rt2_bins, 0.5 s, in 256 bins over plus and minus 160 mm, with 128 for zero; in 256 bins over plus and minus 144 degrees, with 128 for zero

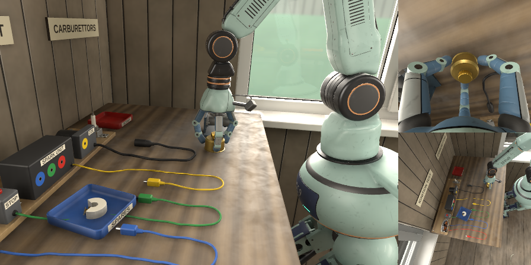R 313 0 22, 0 0 -100, 86 51 0, 56, tips 0 -36 146, 31 18 146, -31 18 146. Base. Camera 403 728 325, -6 -93 -36, -100 5 4

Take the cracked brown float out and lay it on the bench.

0 128 128 163 128 128 128 149 128 127 129 129 129 129 127 128 128 128 128 128
